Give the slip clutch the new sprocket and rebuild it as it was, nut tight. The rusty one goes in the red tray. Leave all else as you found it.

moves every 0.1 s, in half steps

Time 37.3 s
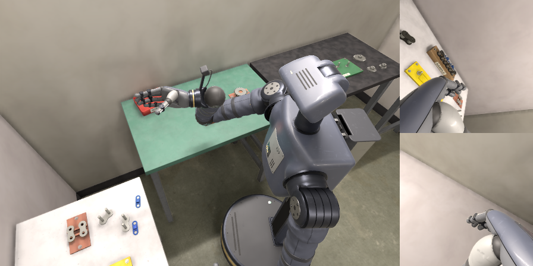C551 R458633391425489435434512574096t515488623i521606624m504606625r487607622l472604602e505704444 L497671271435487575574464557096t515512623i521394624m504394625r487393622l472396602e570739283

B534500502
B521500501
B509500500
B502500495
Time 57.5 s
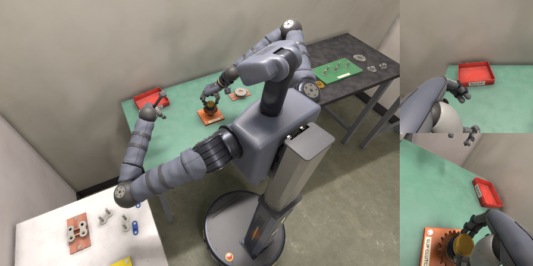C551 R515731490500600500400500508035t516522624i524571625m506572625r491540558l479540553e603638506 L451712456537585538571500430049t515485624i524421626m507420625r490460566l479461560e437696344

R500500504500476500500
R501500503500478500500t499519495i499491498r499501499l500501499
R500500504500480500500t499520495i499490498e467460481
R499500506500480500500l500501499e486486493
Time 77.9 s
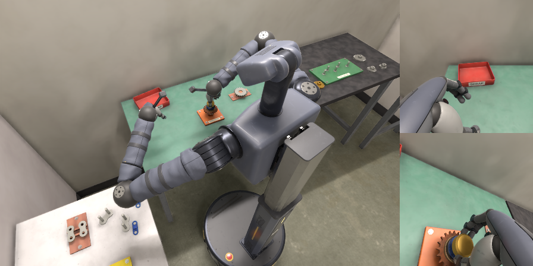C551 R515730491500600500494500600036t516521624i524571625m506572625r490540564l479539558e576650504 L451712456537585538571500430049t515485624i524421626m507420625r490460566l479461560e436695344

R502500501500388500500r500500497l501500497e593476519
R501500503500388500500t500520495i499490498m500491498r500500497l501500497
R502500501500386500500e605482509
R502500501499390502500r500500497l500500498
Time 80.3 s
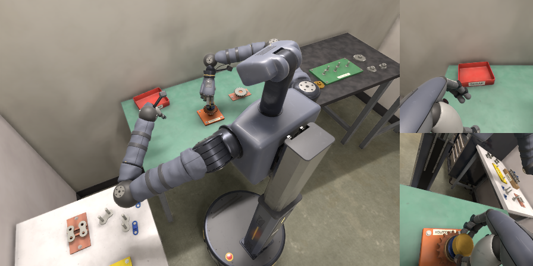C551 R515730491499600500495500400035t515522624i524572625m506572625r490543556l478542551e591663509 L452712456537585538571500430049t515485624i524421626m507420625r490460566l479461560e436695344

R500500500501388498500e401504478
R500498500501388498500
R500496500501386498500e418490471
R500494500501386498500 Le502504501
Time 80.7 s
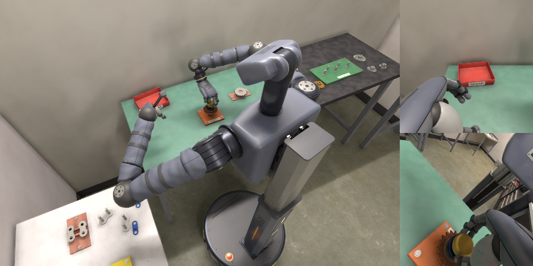C551 R515730491499600499571500429035t515522624i524571625m506572625r490543556l478542551e572663504 L451712456537585538571500430049t515485624i524421626m507420625r490460566l479461560e436695344

R500492500503392499500
R500492500501430498500
R500492500501472498500
hold
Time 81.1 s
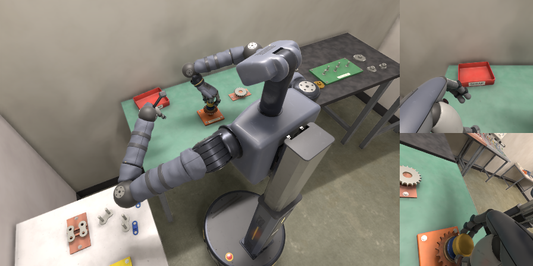C551 R515729491500600500594500465035t514522624i524571625m506572625r490543556l478542551e565661501 L452712456537585538571500430049t515485624i524421626m507420625r490460566l479461560e436696344

hold
R500488500e498488499
R501478503500506500500e502484501
R502476514500532500500e513492506
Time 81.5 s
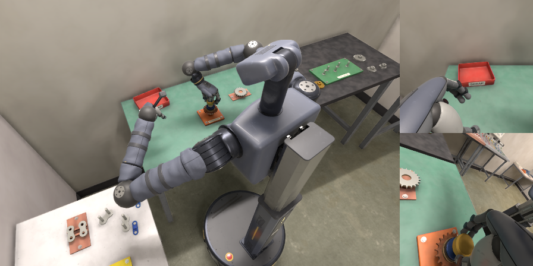C551 R515726491500600500592500461035t514522624i524571625m506572625r490543556l478542551e565659501 L451712456537585538571500430049t515485624i524421626m507420625r490460566l479461560e437696344

R503482530500562500500e525502512 L504498502t500499500i500501500m500501500
R503490544500580500500e532508516 L517492511500506504500
R504498546500586500500e540510518 L537490520498514508500
R504500546500588500500e547510519 L561492535496526513500m500501500
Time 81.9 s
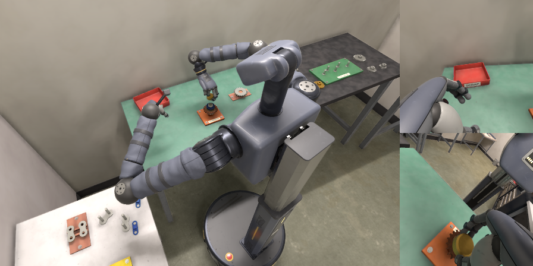C551 R515724500500600500554500416035t514522624i524571625m506572625r490543556l478542551e571661504 L457711458536587534566502425048t515485624i524422626m507421625r490460566l479461560e436697348

R505498549502588501500e553506519 L583494548495536520500
R505500549502588501500e560506518 L596498554494540522500
R505498549499588502500e567506518 L601498557494540522500
R504500546499588502500 L601498557494540522500
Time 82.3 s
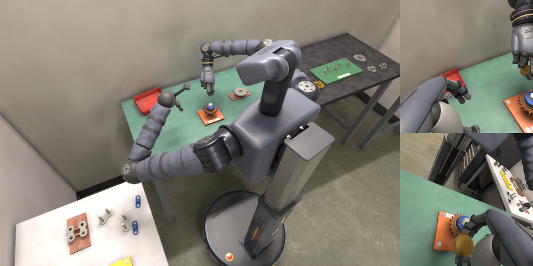C551 R516724511500600500490500400035t514522624i524571625m506572625r490543556l478542551e584662508 L477710470530593520540507409048t515485624i524422626m506422625r490460566l479461560e437702370

R504506542500588500500e571500510 L602498555496540522500
R502510537500588500500e574496508 L602498555496540522500
R501512534502590501500e578492505 L602498555496540522500
R502522532502590501500t502519495e572494502 L602500555494540522500
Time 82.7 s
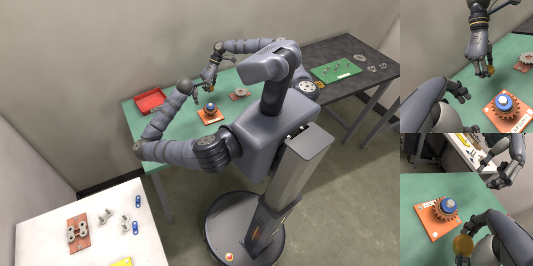C551 R516727518501600500437500423035t514522624i524571625m506572625r490543556l478542551e599662510 L496711480520598510514507401048t515485624i524422626m506422625r490460566l479461560e444700394

R505532531502588501500e563494500 L599506553494540522500
R502554528500588500500e546494498 L585534544496540522500
R501572521500586500500e526486497 L565562535497538521500
R499580511502578501500 L535574519497528516500
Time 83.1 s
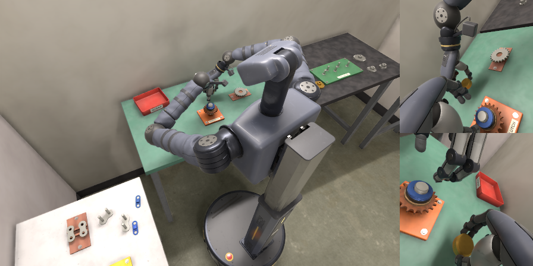C551 R517740525501600499401501485035t514522624i524571625m506572625r490543556l478542551e608660509 L515720491503600501480501402048t515485624i524422626m506422625r490460566l479461560e454698412

R497574501502566501500 L511574505497518510500
R497554496502538501500 L501562498
R500534496 L497548496
R501522498e495514502 L499532497
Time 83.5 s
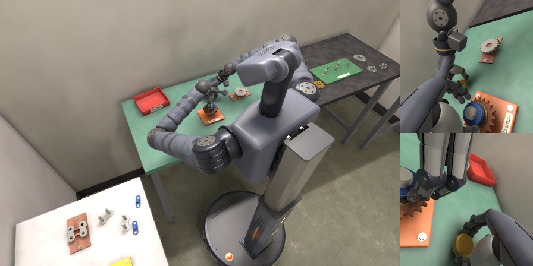C551 R517751525500600500400500509035t514522624i524571625m506572625r490543556l478542551e604657509 L515732491500600500475500403048t515485624i524422626m506422625r490460566l479461560e456703411

R501516498t502514497i498492498m500493498e499518502 L502520501t500496500i500505500m500504500
R500508500t501505499i499497499m500497499e506516501 L500510500t500495500i500506500m500505500
Rt500499500i500501500m500501500e509512500 Li500506500m500505500
Rt500498500i501502500m500503500 L498500499t500501500i500506500m500505500
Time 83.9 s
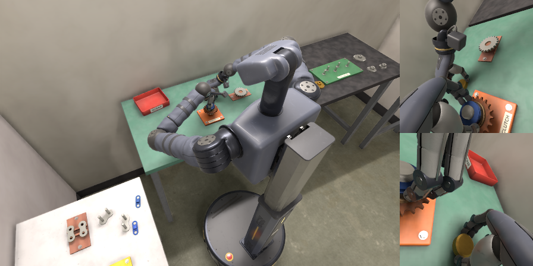C551 R517752525500600500400500509038t514520624i524572625m506573625r490543556l478542551e605660510 L515734491500600500475500403041t515482624i524427626m506426626r490460566l479461560e456704409

R501502498t500497500i500504500m500504500 Lt500498500i500502500m500501500
Rt500496500i500504500m500504500 Lt500493499i499504499m500503499r500500498l500500498
Rt500494500i500506500m500505500r500500503l500498504 Lt500489499r500500497l501500497
Rt500496500i500504500r500499504l500499503 Lm500503499
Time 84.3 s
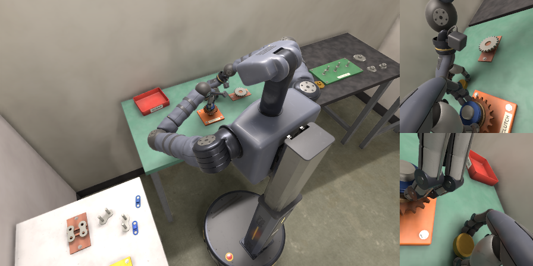C551 R517752525500600500400500508048t514515624i524578625m506578625r490542557l478541553e605661510 L515734491500600500475500403039t515481624i524428626m507426625r490460564l479461558e456705409

Rt501498500r500498507l501498506 Li500505499m500505499r500500497l501499497
Rr500499504 L500496500r500500497
Rr500501504l500500503 L500474500i499506499l500500498
R500496500r500500502l500500502 L495452502i499506499r500500497l500500498
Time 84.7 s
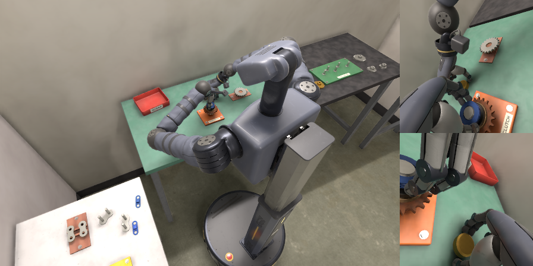C551 R517752525500600500400500508050t515514624i524579625m506580625r490542563l478540557e605661510 L515730491500600500475500403039t515481625i524428626m507427626r490460561l479460555e456704410

R500480500r500500502l500500502 L463456502
R500460500e523492498 L429476503t501491498r500499497l500499498
R498432499r500499501e526480497 L406492505
R499414493r500499501e525460494 L401502507
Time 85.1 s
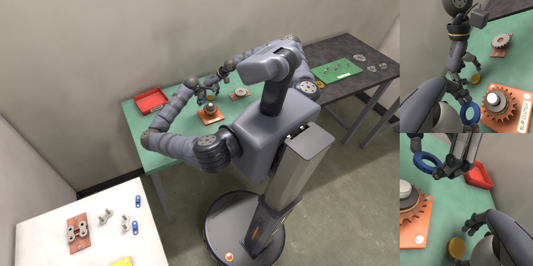C551 R517742525500600500400500508050t515514624i524579625m506580625r490541565l479539559e609658509 L499726492500600500475500403039t515482624i524428626m507427625r490459558l479459553e450699406

R498406477l500500501 L403520506i499505499r500499498l500499498
R498414454e527458491 L411540503
R498438428e520464492 L437566502
R497466407e512478495 L463584502r499498499
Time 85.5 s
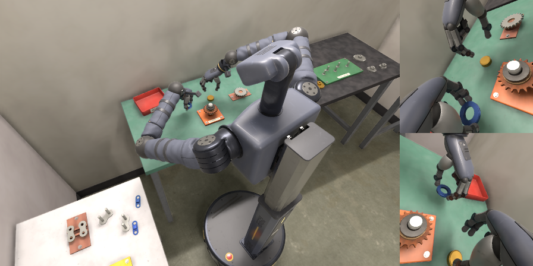C551 R516727516500600500400500508050t515514624i524579625m506580625r490540566l478539560e614648508 L484734493500600500475500403039t515482624i524428625m507427625r490459556l478458551e445701398

R495486397e501490498 L484586501
R494498399 L496572500
R495512415 L500550500
R498524437 L500534500
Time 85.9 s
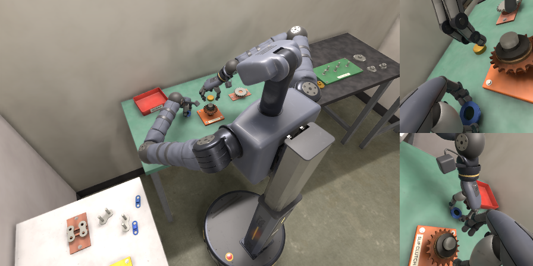C551 R515727493500600500400500508050t515514624i524579625m506580625r490540566l478539560e613647508 L482750493500600500475500403039t515482624i524428625m507427625r490457556l478458551e448707395

R499538466 L500522500
R499548488 L502514501t501493499i500504499m500503499
R500542500 L502506501t500498500i500501500m500501500
R499528502t500504500i500496500m500496500 Lt500501500i500499500m500499500
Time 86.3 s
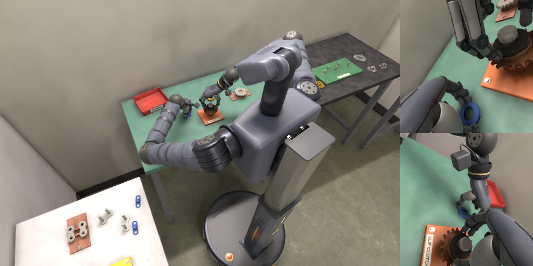C551 R515735491500600500400500508050t515514624i524579625m506580625r490540566l478539560e610653509 L482752493500600500475500403040t515483624i524428625m507427625r490457556l478458551e448708394

R499514502t500505500i500495500 Lt500502500i500497500m500497500
Rt500505500m500495500 Lt500503500i500496500m500496500
Rt500499500i499500500m500499500 Lt500504500i500495500m500495500
Rt500504500i499498500m500499500l501500499 Lt500506500i500492500m500493500r500502504l500502504
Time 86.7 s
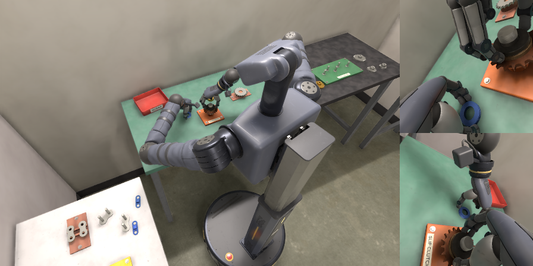C551 R515736491500600500400500508045t515516625i524576625m506576625r490540566l478539560e610654509 L482753493500600500475500403044t515484624i524425625m507424625r490457556l478458551e448708395

Rt501509499i499496500m500497500r500500497l501500497 Lt500506500i500492500m500493500r500501504l500501503
Lt500505500i500493500r500502507l501502506
Rt500509498i500495499m500495499 Ll501500503
Rt500509499i500494499r500500497l500500498 Lr500500504l500500503
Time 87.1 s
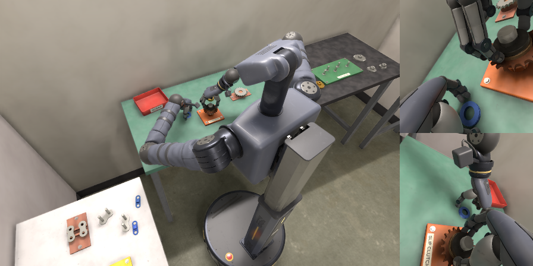C551 R515736491500600500400500508043t515518624i524576625m506576625r490540563l479539557e610654509 L482753493500600500475500403056t515489624i524417625m507418625r490459563l479460557e448708395

Rl501500498 Lt500497500i500501500r500500504l500501503
Rr500500497l501500498 Lt500491500i500504500m500503500r500500501l501501501
R500502500r500500497l500501498 Lt501489500i499505500m500504500r500500497l501500498
Lr500500497
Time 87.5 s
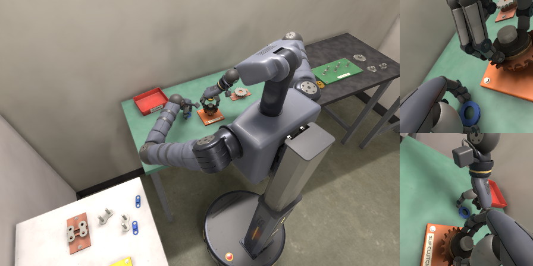C551 R515736491500600500400500508043t515518624i524576625m506576625r491540559l479540554e610655509 L482753493500600500475500403047t515483624i523421625m506421625r490459563l479461557e448708395

R499502502r499501497l500500498 Li500504500m500503500r500500497
Rl500501498 Lt500498500i500502500r500500497l500499498
Lt499500500i500501500l500499498
Lt500504500i500498500m500498500r500499499
Rt501505500i499498500m500498500 Lr500500502l501501501
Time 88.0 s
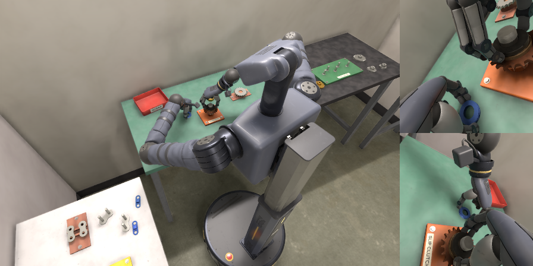C551 R515736491500600500400500508043t515518624i524576625m506576625r490541557l478541552e610655509 L482752493500600500475500403044t515481624i523423625m506423625r490459560l478459554e448708395

R500502500500498500500t500499500i500499500m500499500l500499501 Lt500504500r500500503l501501503
Rt500498500i500502500m500502500 Lr500501503
R500504500t500497500i500503500m500503500 Lr500500503l500500503
Rt500497500i500504500m500504500
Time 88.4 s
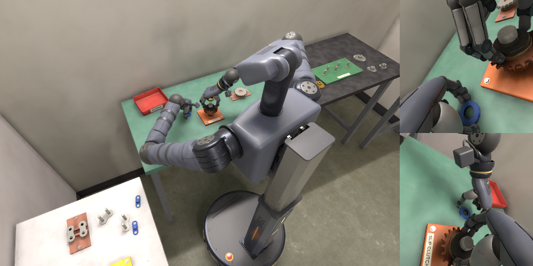C551 R515736491500600500400500507047t515515625i524577625m506577625r490541557l478540553e610654509 L482753493500600500475500403047t515483624i523421625m506421625r490460563l479460557e448708395

R499504502l501500500
Rt500505500i500495500m500495500r500499509l501499507
Ri499495500m500495500
Ri499495500m500495500
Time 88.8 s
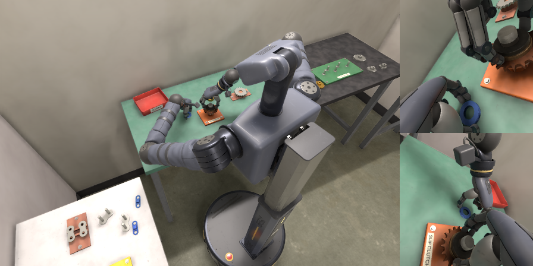C551 R515737491500600500400500507047t515515625i524577626m506577626r490540564l479539558e610655509 L482753493500600500475500403047t515483624i523421625m506421625r490459564l479460558e448708395

Ri499499499m500499499
R500500500t501509499i500497500m500497499r500501498l500500498
Rt501511499i500496500r500500497l501500497
Rm500496499
Ri499494499m500495499r500500497l501501497
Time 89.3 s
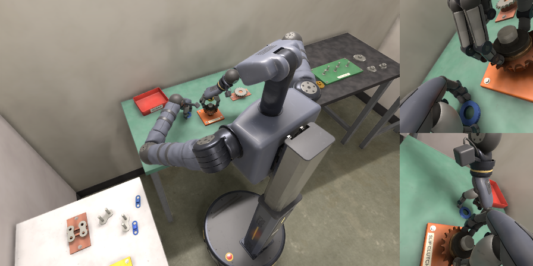C551 R515737491500600500400500507046t515516625i524578626m506577625r490540563l479539557e610655509 L482753493500600500475500403047t515484624i523421625m506421625r490459564l479460558e448708395

Rr500500497
Rl500500498
Rr500501497l500500498
R500498500
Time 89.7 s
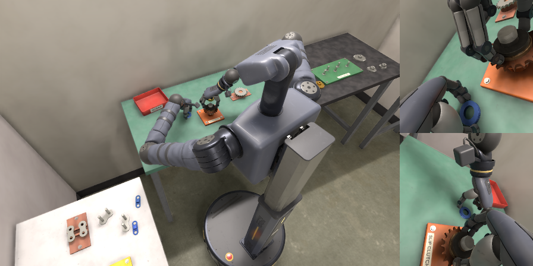C551 R515737491500600500400500507046t515516625i524577625m506577625r490540559l479540554e610655509 L482753493500600500475500403047t515483624i523421625m506421625r490459564l479460558e448708395

R500488500r500501497l500501498
R500476500e502476496 L499502497
R500462500t500508498i500496499m500496499r500501498l500501498 L499482497
R505456503 L499456497e487478505
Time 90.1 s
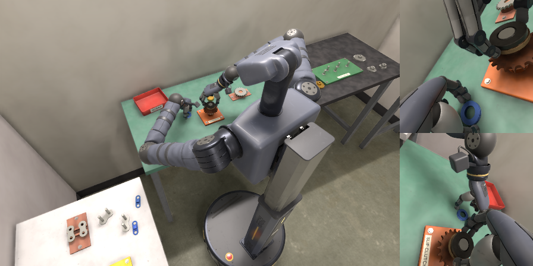C551 R515732491500600500400500508046t515516625i524577625m506577625r490541557l478541552e610651508 L482752493500600500475500403049t515485624i523421625m506421625r490459564l479460558e448708395

R537464525 L500428500t500501500i500499500m500499500
R571480551t500507499i499495500r500501501l501500501e586498484 L506414501t500502500i500498500m500498500r500501501l500501501
R594496567500502500500e609524478 L525408499t500503500
R598514568e607536473 L547412499i500498500r500500501
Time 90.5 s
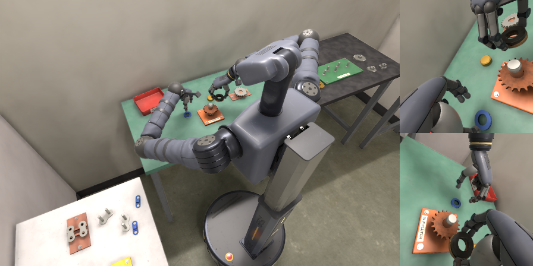C551 R530728502500600500400500508046t515516624i524577626m506577625r490542558l479541553e626650505 L485732492500600500475500403053t515487624i523419625m507419625r490460565l478461559e445700397

R582548556e576550477 L571436497r500500501
R557580542500500500500 L588464494
R531594524 L599486493
R511588510 L599498493
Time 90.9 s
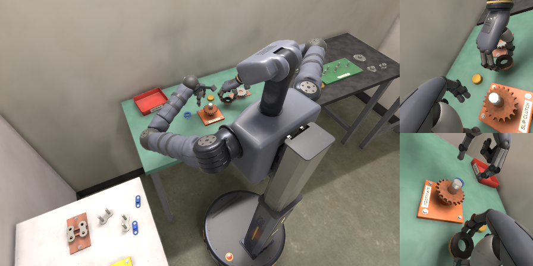C551 R541744510500600500400500508046t515516624i524577626m506577625r490542558l479541553e637660502 L504725492500600500475500403054t515488624i523418625m507419625r490460566l478461559e449698406

R500562500 L583512494500502500500
R501536498 L561524494
R499520497 L531544495
R499514497t500506500i500497500m500498500 L510556498
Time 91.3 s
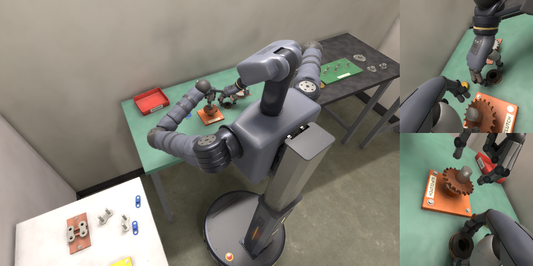C551 R541752510500600500400500508046t515516624i524577626m506577625r490542558l479541553e634664503 L515730491500600500475500403054t515488624i523418625m507419625r490460566l478461559e456703411

R498508499t500502500i500499500m500499500 L498550499
Rt501500500i500501500m500501500 L498534499t500495500i500504500m500504500
Rt501499500i500503500m500503500 L498518499t500494500i500505500
Rt500498500i500504500m500504500 L499506502500498500500i500505500m500504500
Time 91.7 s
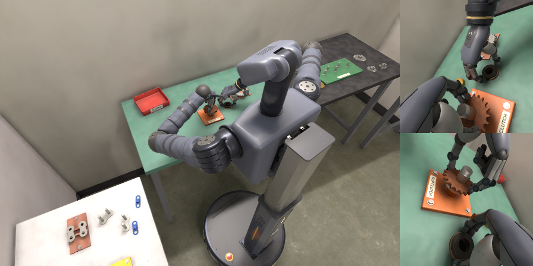C551 R541752510500600500400500509050t514513624i524578625m506578625r490542558l479541553e634665504 L515737490500600500475500403049t515485624i524421625m506422625r490460566l478461559e456706408

Rt500498500i500505500m500504500 Li500505500m500504500
Rt500498500 Lt500496500i500505500m500504500
Rt501497500i500504500 Lt500496500i500505500m500504500
Ri500503500m500501500 Lt500496500i500505500m500504500
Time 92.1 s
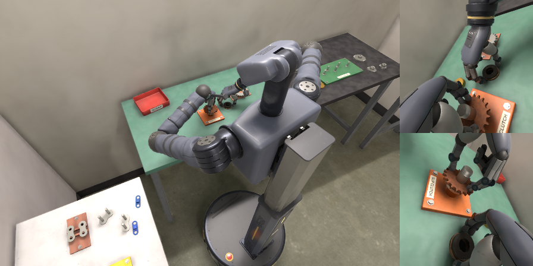C551 R541752509500600500400500508054t514512624i524581625m506581625r490542558l479541553e634665504 L515737491500600500475500403042t515483624i524425625m506426625r490460566l478461559e457706408

Ri500503500m500501500 Lt500496500i500505500m500504500
Lt500495500i500505500m500504500
R502504501t501498500m500501500 Li500505500m500504500e494492499
Lt500495500i500505500m500504500e482470505
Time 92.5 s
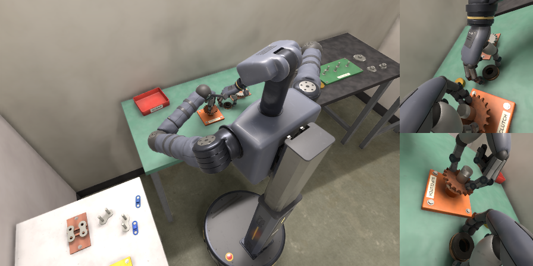C551 R541752509500600500400500508056t515511624i524583625m506582625r490542558l479541553e634665504 L515737491500600500475500403034t515480624i524431625m506432625r490460566l478461559e456706409

Lt500495500i500505500m500504501e472450511
Lt500495500i500505500m500504501e471438513
Ri500500501 Lt500494500i500505500m500505500e474436512
Lt500494500i500501500m500506500e477434511
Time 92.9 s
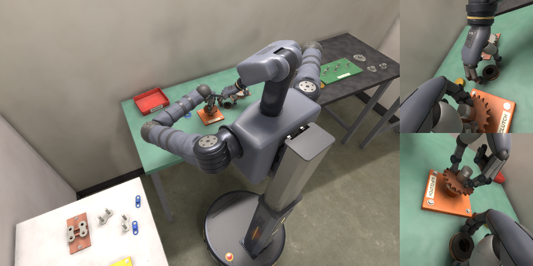C551 R541752509499600500400499508057t515510624i524583626m506582625r490542558l479541553e634665504 L515737491500600500475500403026t515478625i524437626m506436626r490460566l478461559e451693411

Lt500493500i500499500m500506500e482432514
Rt500501500i500499500 Lt500493500m500500499e490450511
Lt500493500
Ri499501499r500499502l500499502 Lt500496499i500502500m500503499
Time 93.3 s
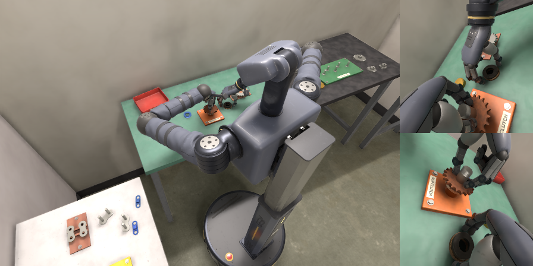C551 R541752509499600500400499508057t515510624i524583626m506582625r490542558l479541553e634665503 L515737491500600500475500403022t515472625i524435626m507436625r490460566l478461559e449683414

Rt500506500i499500499m500498500r500498508l500498506 Lt501493498i500504499m500507498r500500498l501499499
Rt500510500i499497500m500496500r500499505l500499504 Lt501492498i499505499m499509498r500500497l501499497
Rt500511500r499500500l500500499 Lt501492498
R500490500t500507500m500498500r500500498l500500498 Lt501487497i499505499m499509497r500500497
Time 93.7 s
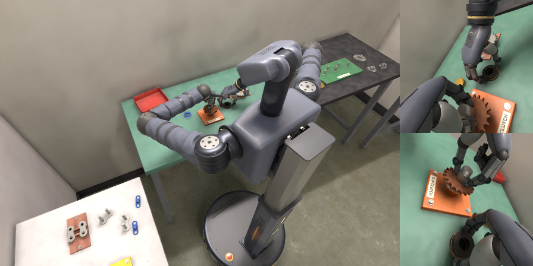C551 R541752509500600500400500508049t515517624i523582626m506579625r490541562l478540556e634665504 L515737491500600500475500403018t515472625i523439625m506438626r490460563l479460557e448683414

R500468500t500501500i500499500m500501500r500500501l500500501e513494495 Lt501486496r500500497l500500498
R502438505496512504500t500488500i501508500m500510500r500499503l501499503e529490486 Lt501485496m500509497l500500498
R507418508488528510500t500478500i501518500m500519500r500499503l501499503 Lr500500497l500500498
R520426519482544514500t500475499i500518500m500522500r500500502l500500502 Lr500500497l500499498
